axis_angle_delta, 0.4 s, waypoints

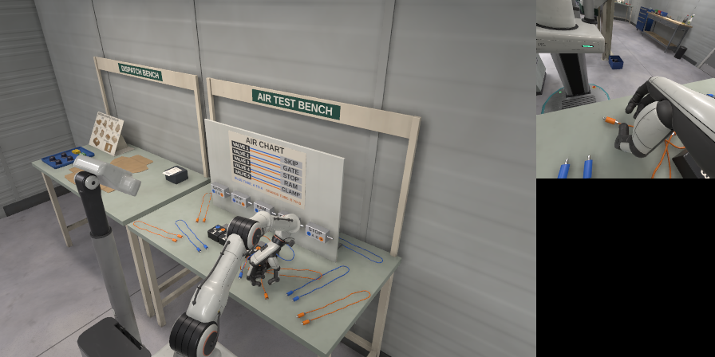R 546 140 887, -24 -28 -93, -76 65 0, 13, tips 24 42 154, 24 92 156, 9 61 106, -14 57 93, -30 55 84. Base. Camera -374 -674 2063, 68 57 -46, 64 -77 -2

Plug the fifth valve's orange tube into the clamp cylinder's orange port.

position: 0.0 0.0 -1.0; gripper: 1.4; thumb: 0.0 0.0 0.0; index: -0.1 0.0 0.0; middle: 0.0 0.0 0.0; ring: 0.0 0.1 -0.1; little: 0.0 0.0 0.0
base: 0.0 0.1 0.0
